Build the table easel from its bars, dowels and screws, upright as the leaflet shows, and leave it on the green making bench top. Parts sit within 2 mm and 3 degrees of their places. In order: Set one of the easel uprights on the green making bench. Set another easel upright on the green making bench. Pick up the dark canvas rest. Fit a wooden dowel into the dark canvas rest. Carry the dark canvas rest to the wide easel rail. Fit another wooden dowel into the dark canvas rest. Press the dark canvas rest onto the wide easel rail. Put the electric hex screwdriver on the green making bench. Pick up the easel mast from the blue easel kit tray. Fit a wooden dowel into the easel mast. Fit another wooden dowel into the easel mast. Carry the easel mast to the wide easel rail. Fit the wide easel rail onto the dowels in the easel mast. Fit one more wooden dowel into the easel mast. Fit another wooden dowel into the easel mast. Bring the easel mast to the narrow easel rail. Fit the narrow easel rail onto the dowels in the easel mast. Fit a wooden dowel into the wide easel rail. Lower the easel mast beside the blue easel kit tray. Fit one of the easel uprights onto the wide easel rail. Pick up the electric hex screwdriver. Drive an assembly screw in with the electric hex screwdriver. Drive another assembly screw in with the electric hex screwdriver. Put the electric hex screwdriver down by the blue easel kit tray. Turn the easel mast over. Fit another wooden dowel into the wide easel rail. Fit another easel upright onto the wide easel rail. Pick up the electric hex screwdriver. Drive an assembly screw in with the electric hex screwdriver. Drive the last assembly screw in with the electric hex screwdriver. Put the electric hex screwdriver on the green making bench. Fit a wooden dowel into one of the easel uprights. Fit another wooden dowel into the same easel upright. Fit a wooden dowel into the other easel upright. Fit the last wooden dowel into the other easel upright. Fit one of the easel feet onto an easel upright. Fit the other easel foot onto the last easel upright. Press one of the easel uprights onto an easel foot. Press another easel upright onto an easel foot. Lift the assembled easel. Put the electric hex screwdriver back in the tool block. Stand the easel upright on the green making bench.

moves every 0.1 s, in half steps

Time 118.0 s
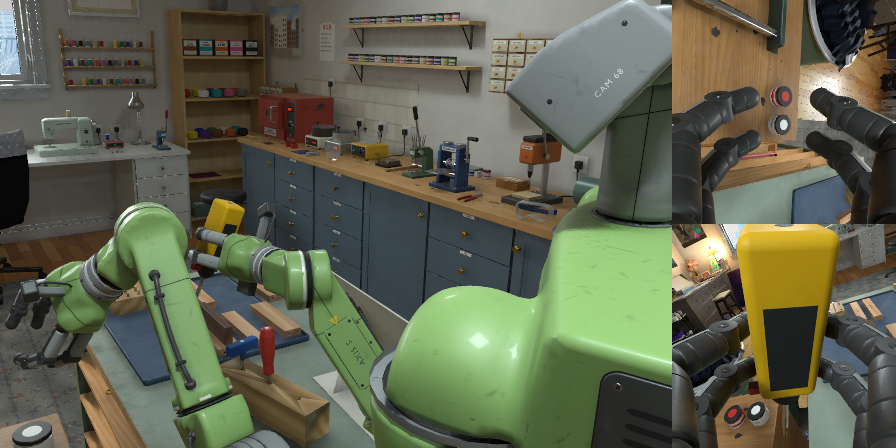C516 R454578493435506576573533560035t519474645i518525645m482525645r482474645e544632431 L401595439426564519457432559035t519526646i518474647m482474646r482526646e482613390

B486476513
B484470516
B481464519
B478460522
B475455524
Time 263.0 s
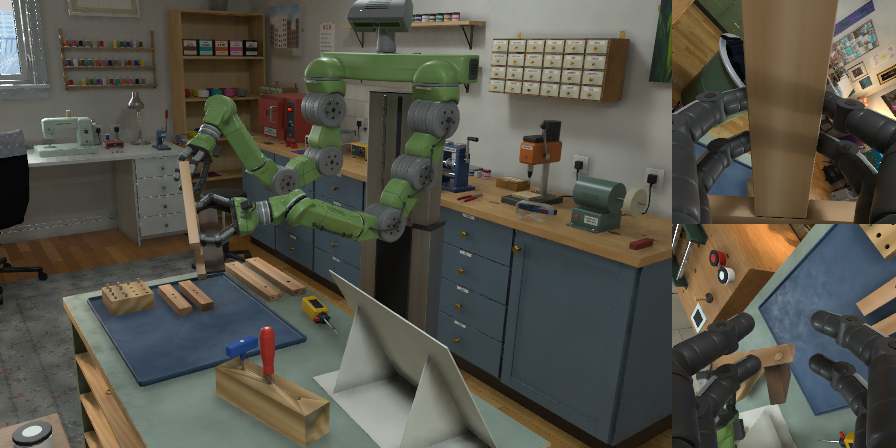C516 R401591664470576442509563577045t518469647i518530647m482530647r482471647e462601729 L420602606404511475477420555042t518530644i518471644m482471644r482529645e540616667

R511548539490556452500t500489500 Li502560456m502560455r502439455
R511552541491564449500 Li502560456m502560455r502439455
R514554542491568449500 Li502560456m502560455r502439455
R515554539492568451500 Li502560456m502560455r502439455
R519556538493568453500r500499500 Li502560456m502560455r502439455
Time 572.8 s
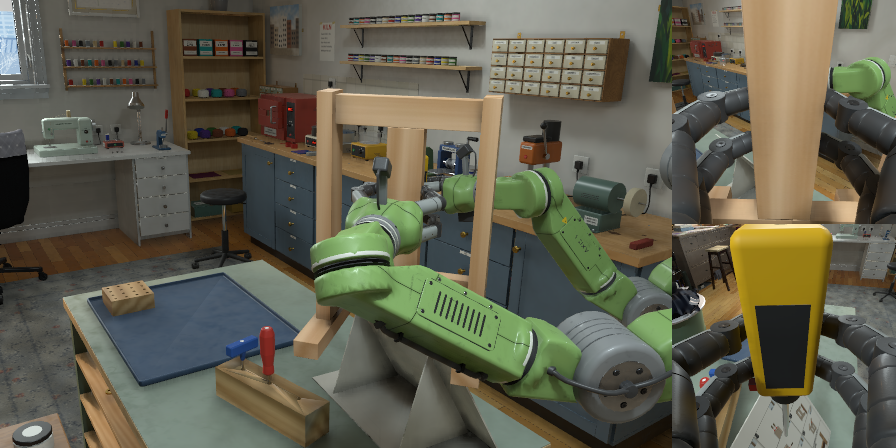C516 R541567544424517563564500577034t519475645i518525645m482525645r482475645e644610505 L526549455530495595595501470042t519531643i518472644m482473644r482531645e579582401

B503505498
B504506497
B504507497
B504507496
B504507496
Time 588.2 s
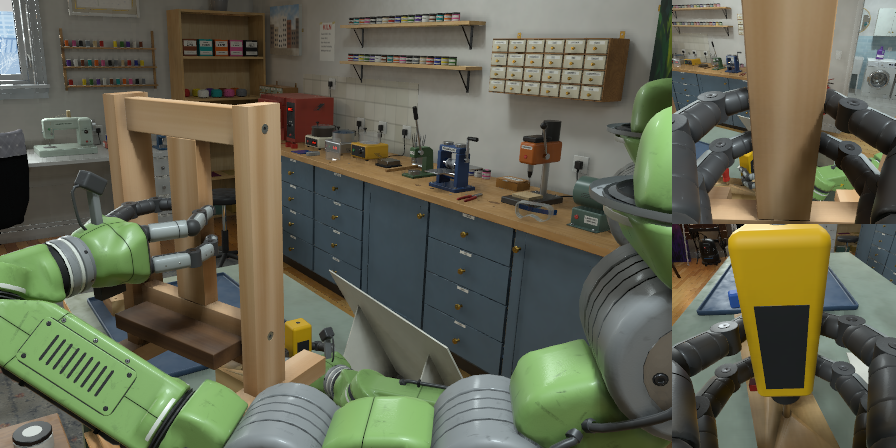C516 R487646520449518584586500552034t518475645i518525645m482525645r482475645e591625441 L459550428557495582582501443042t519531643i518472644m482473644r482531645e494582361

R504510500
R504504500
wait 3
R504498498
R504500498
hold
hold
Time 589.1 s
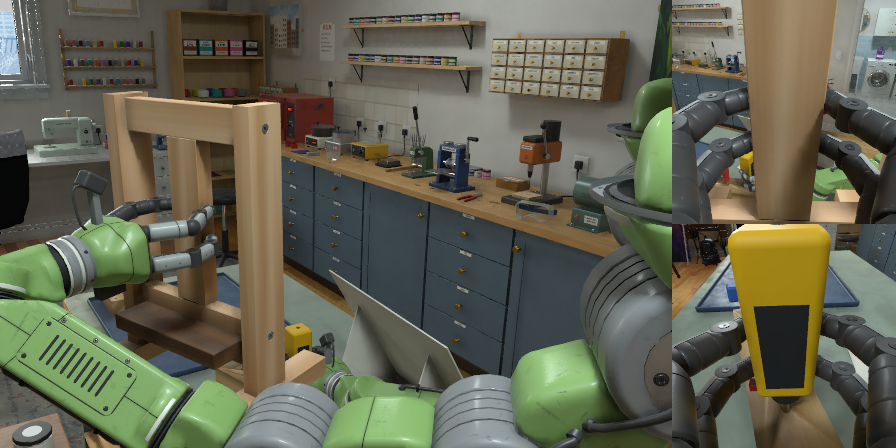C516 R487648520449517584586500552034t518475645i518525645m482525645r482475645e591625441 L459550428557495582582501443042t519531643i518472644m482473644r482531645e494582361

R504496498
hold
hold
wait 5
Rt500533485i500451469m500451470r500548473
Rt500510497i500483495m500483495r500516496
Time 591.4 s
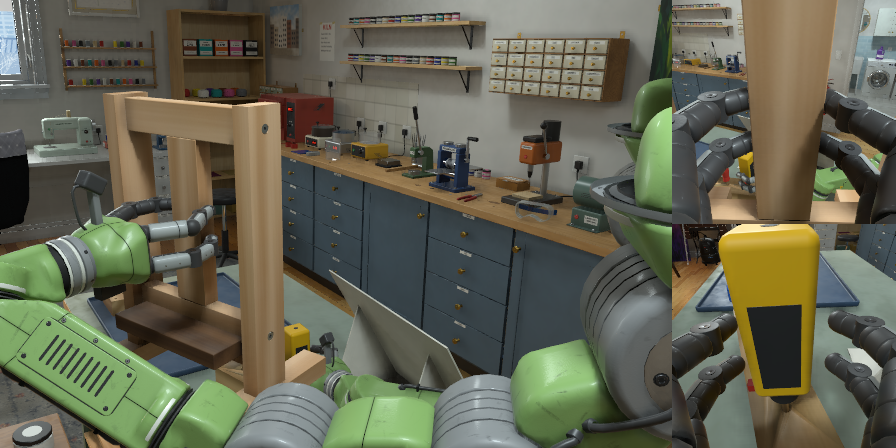C516 R487648520449518584586500552064t518460646i518540646m482540647r482460647e591625441 L459550428557495582582501443042t519531643i518472644m482473644r482531645e494582361

R512502484
R522500471
R531496460
R534496452
R535492450
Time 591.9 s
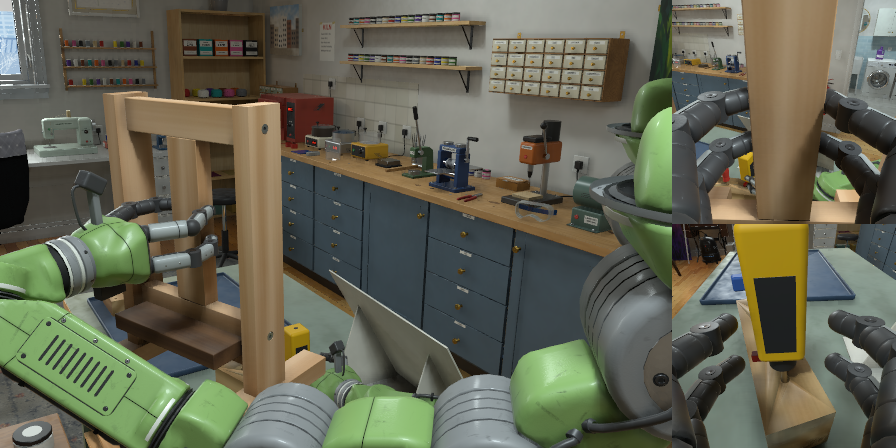C516 R492648512449518584585500552064t518460646i518540646m482540647r482460647e598626438 L459550428557495582582501443042t519531643i518472644m482473644r482531645e494582361

R534478459
R533458475 L505494502
R531432495 L508502509500498500500
R530414509 L516516521500496500500
R532402519 L525536542500492500500
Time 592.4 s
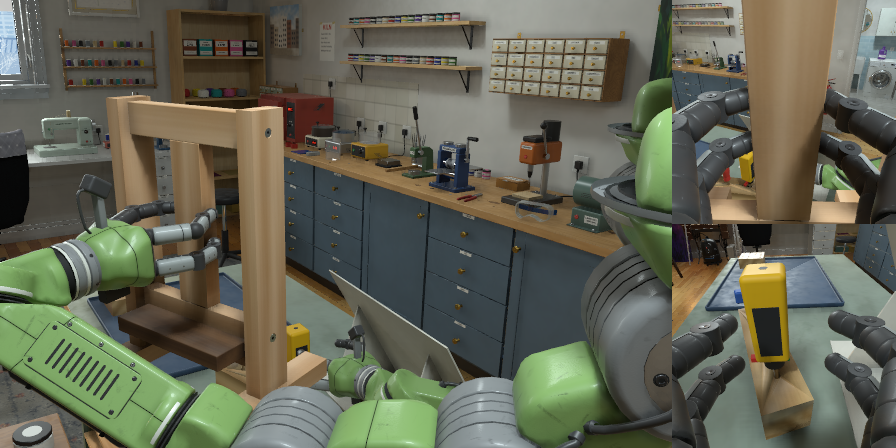C516 R500635507449518584585500552064t518460646i518540646m482540647r482460647e608624436 L460552430556495583583501444042t519531643i518472644m482473644r482531645e496583362

R534398522 L533552560500490500500
R534398522 L540564572500488500500
R535398524 L542568576500486500500
R536400528 L540570576500486500500
R539402529 L540570576501486502500
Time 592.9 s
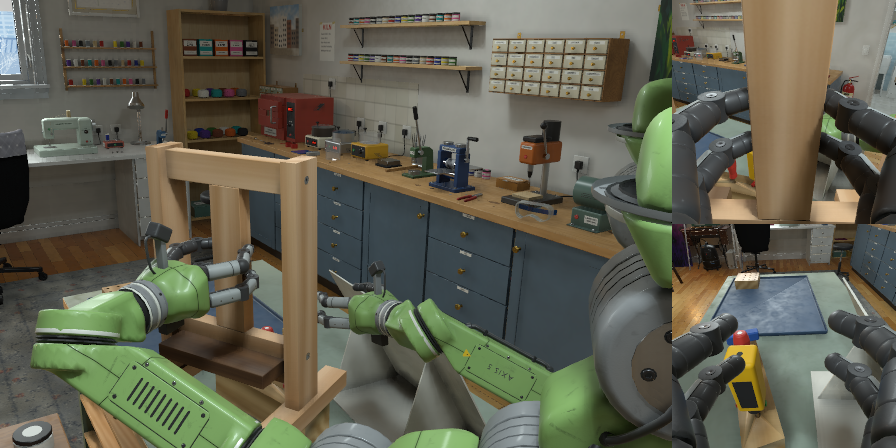C516 R508608513449518584585500552064t518460646i518540646m482540647r482460647e610620434 L468570449546495588589500454042t519531643i518472644m482473644r482531645e508597367

R544406531 L539568575501486502500
R549410533 L539570575500486500500
R552420534 L539568575500486500500
R550432535 L539570575498486501500
R540452526 L538568573501488502500
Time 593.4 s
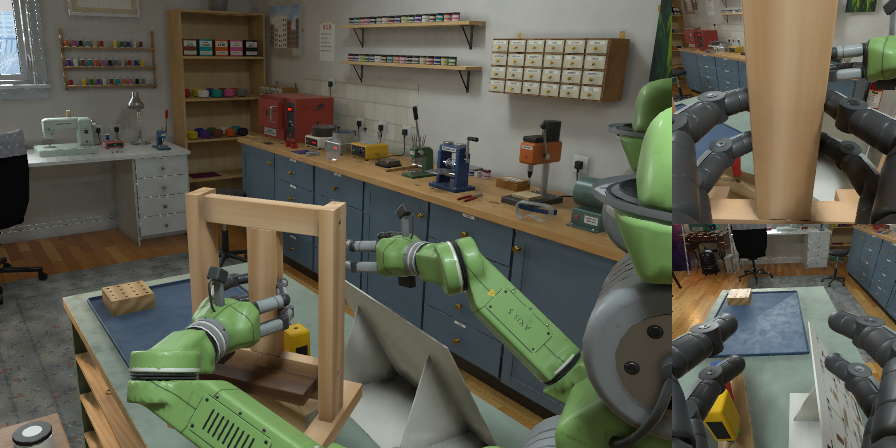C516 R520587523449518584585500552064t518460646i518540646m482540647r482460647e608615434 L477591470535496594594500465042t519531643i518472644m482473644r482531645e521606372

R527470517 L535570570501488502500
R513486505500500500500 L529568555500488500500
L521568537500492500500
L511566515t499452475m500559456
R502496495 L503562503501498502500
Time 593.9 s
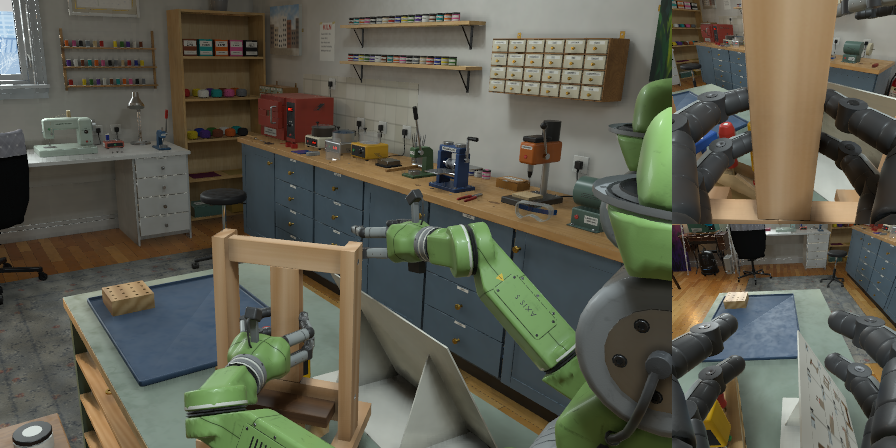C516 R523583525449518584585500552064t518460646i518540646m482540647r482460647e608614434 L483612484528496596596500472042t519531643i518472644m482473644r482531645e527610376

L500560496
L502554495
L503538497
L503520497
L503504497
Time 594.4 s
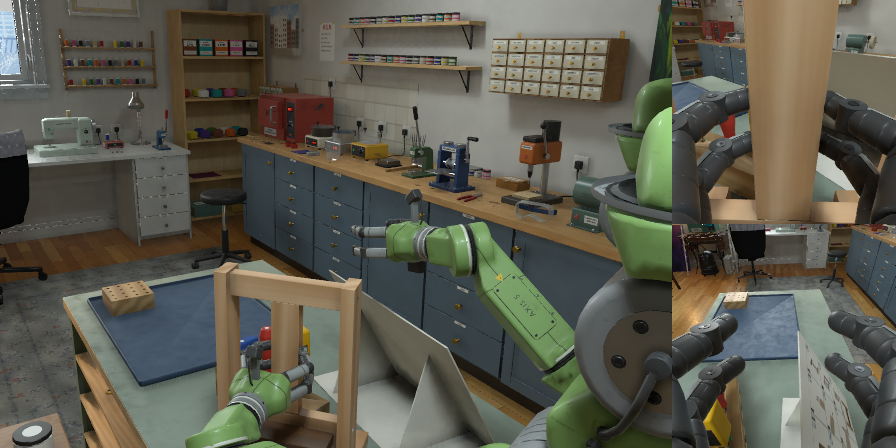C516 R523583525449518584585500552064t518460646i518540646m482540647r482460647e608614434 L483626484527496596596501473042t518531643i518472644m482473644r482531645e526611376

hold
hold
hold
hold
hold
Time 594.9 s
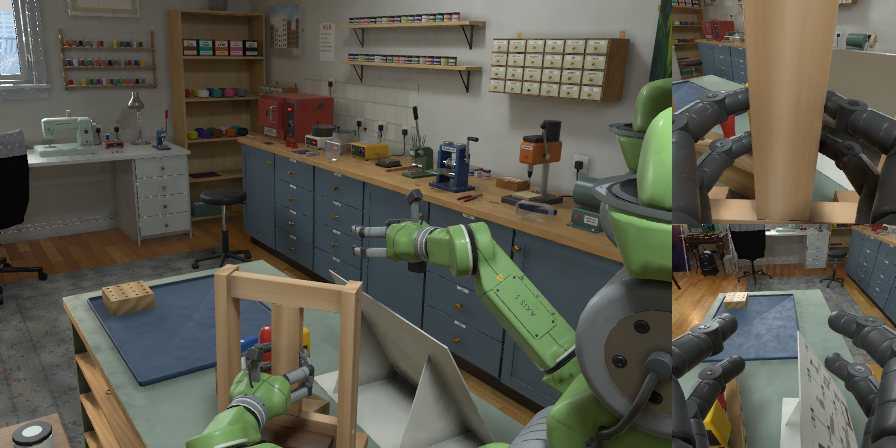C516 R523583525449518584585500552064t518460646i518540646m482540647r482460647e608614434 L483626484527496596596501473042t518531643i518472644m482473644r482531645e526611376

L500492496
R504496494 L498492496
hold
hold
L502494495
hold
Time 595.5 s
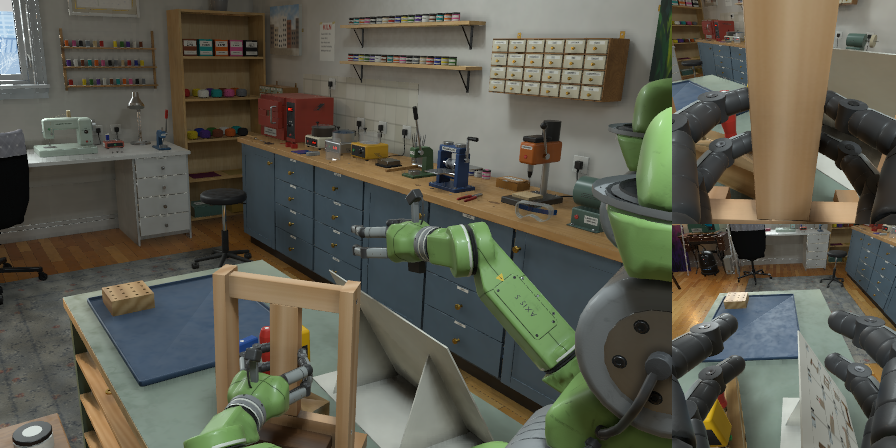C516 R523583525449518584585500552064t518460646i518540646m482540647r482460647e608614434 L483626484527496596596501473042t518531643i518472644m482473644r482531645e525611377

hold
hold
hold
L503494497
L503500497
L503506497
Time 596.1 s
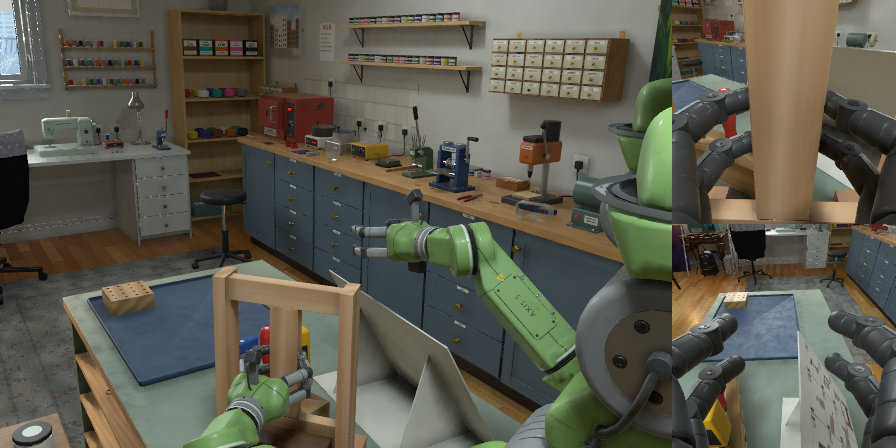C516 R523583525449518584585500552064t518460646i518540646m482540647r482460647e608614434 L483627483527496596596501473042t518531643i518472644m482473644r482531645e525611377

L503512497
L501512497
L503510497
L503506497i499559458m499559456r499438455
L503504497
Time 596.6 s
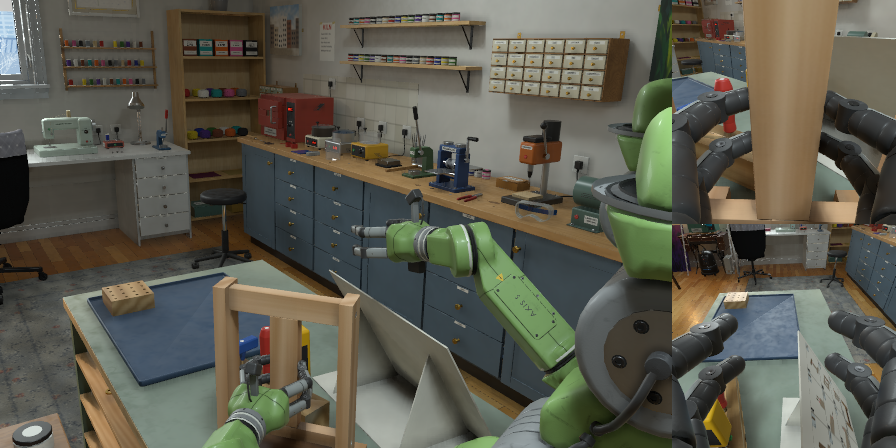C516 R523583525449518584585500552064t518460646i518540646m482540647r482460647e608614434 L483632483527496596596501473042t518531643i518472644m482473644r482531645e524610377

L503500497
L503500497
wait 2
R501498497 Li499559457m499559456r499438455
Li499559457m499559456r499438455
L503494497500500500500i499559457m499559456r499438455
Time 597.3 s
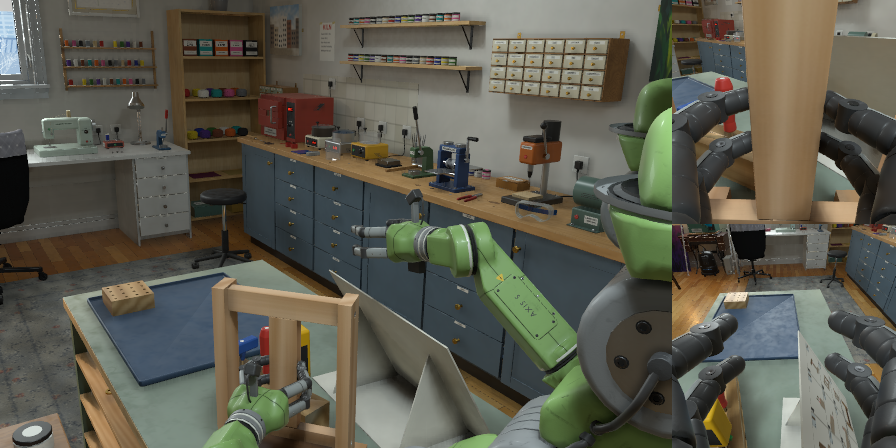C516 R523583525449518584585500552064t518460646i518540646m482540647r482460647e608614434 L482632483527496596596500473042t518531643i518472644m482472644r482531645e523610378

Li499559457m499559456r499438455
Li499559458m499559456r499438456
Li499559458m499559456r499438456
L503498497t501458481i499554467m499554465r499443465
Lt500481495i499527491m499527491r499472491
Lt499500500i500500501m500500501r500500501
Lt499501500m500499500r500501500
Lt500502500i500500499r500501500
Lt500502499i500500499m500500499r500501499
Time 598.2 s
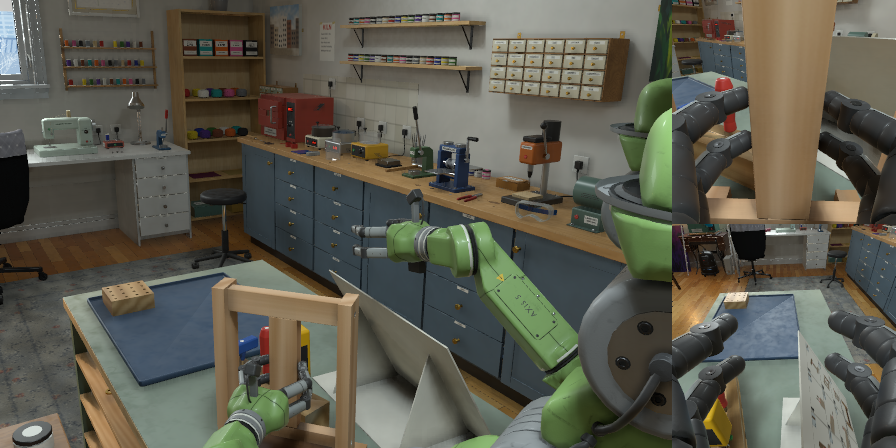C516 R523583525449518584585500552064t518460646i518540646m482540647r482460647e608614434 L482632483527496596596501473048t518533644i518469645m482469645r482533645e523610378

Lt500504500i500497500m500497500r500503500
Lt500511502i500486501m500486501r500511501
Lt500511502i500483501m500483501r500512501
Lt500507502i500488501m500488501r500509501
Li500496500m500495500
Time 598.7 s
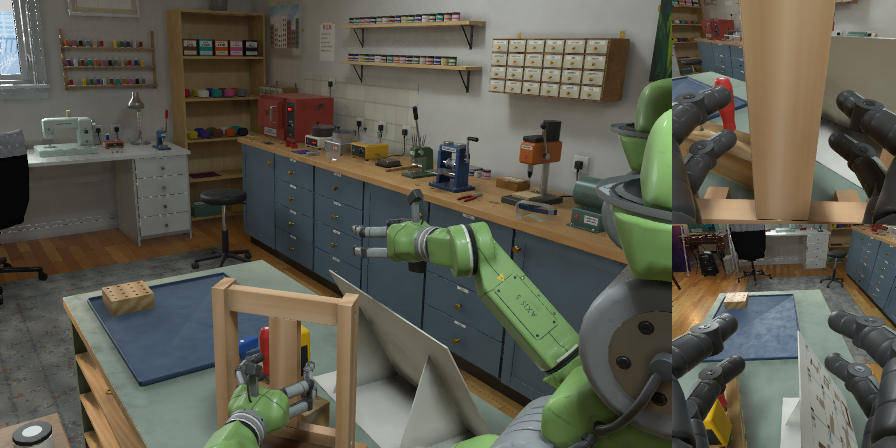C516 R523583525449518584585500552064t518460646i518540646m482540647r482460647e608614434 L483632483527496596596501473075t518545646i518454646m482454646r482546647e523610378

Lt501501500
Lt501501500
L500500491
L499504483
L494504466
L489500450
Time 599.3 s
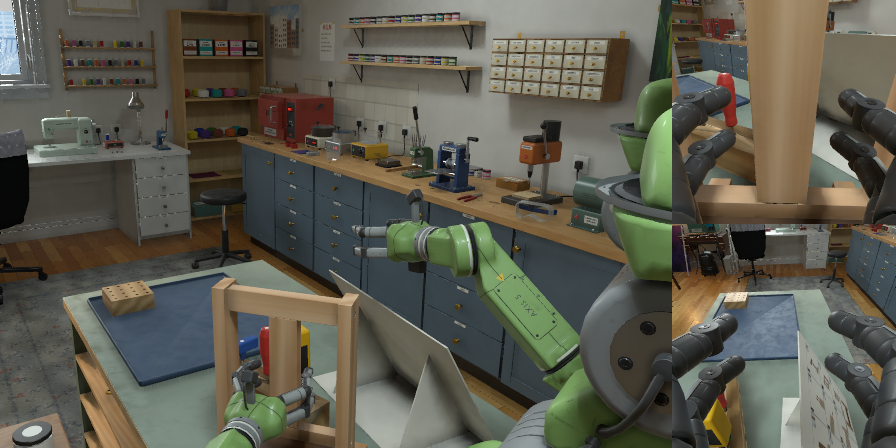C516 R523583525449518584585500552064t518460646i518540646m482540647r482460647e608614434 L481633478527496596596501473076t519546646i518454646m482454646r482546647e524611376

L484500439
L484502433
L482500429
L480500430
L482500434
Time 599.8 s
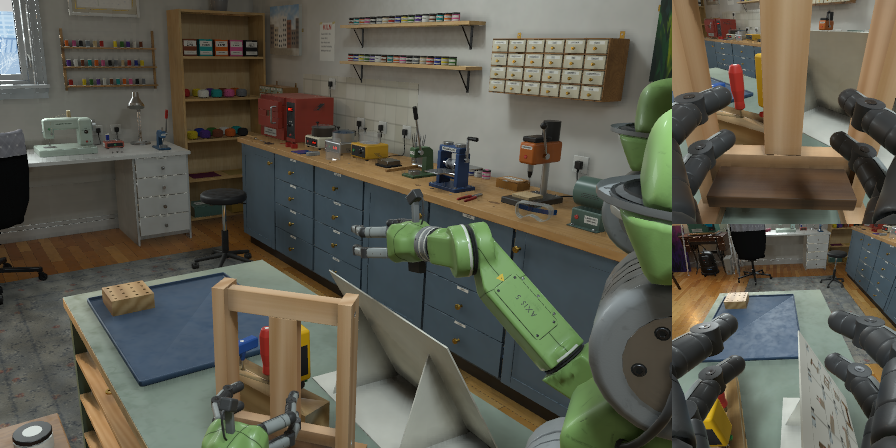C516 R523583525449518584585500552064t518460646i518540646m482540647r482460647e608614434 L476634461527496596596501473076t519546646i518454646m482454646r482546647e525614367

L484500439
L489500455
L494500472
L498498486
hold
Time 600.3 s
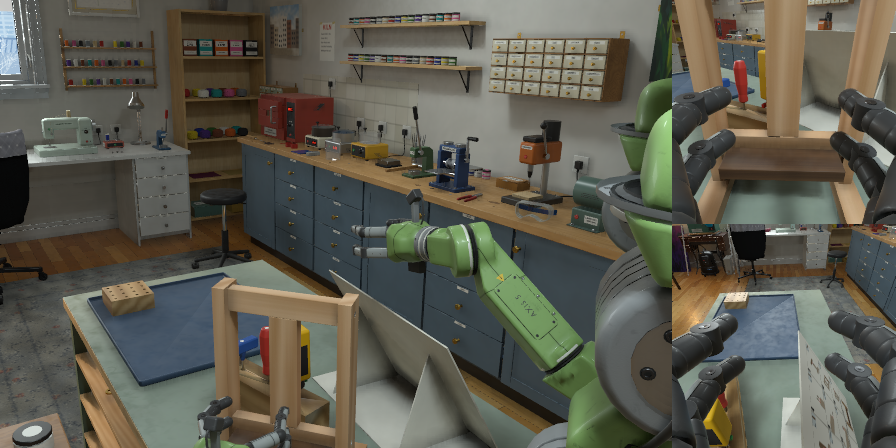C516 R523583525449518584585500552064t518460646i518540646m482540647r482460647e608614435 L474634452527496596596501473076t519546646i518454646m482454646r482546647e525615363

hold
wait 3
L503500501
hold
L502500499
hold
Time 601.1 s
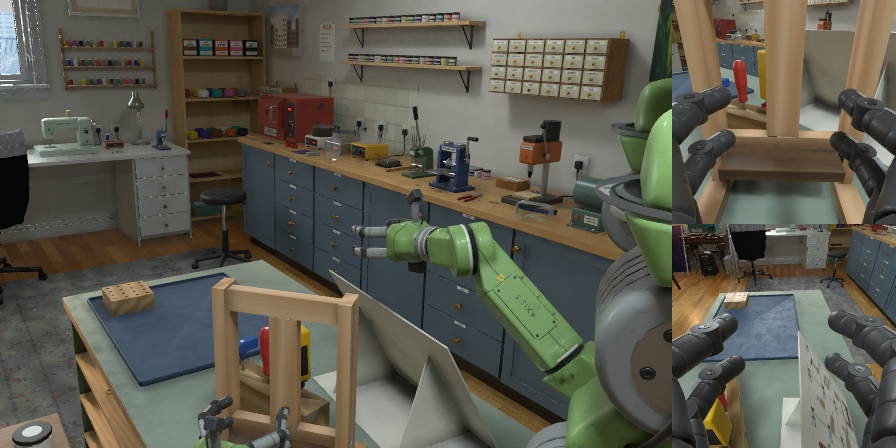C516 R523583525449518584585500552064t518460646i518540646m482540647r482460647e608614435 L474634452527496596596501473076t519546646i518454646m482454646r482546647e525615363

hold
hold
hold
hold
hold
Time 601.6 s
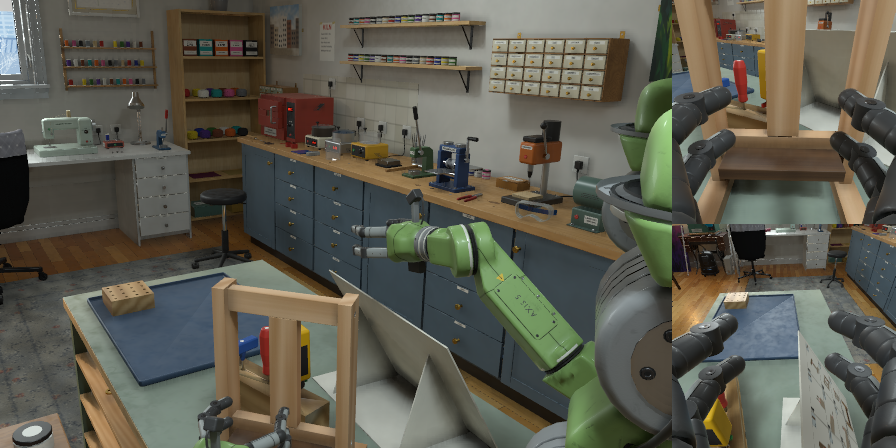C516 R523583525449518584585500552064t518460646i518540646m482540647r482460647e608614435 L474634452527496596596501473076t519546646i518454646m482454646r482546647e525615363

done
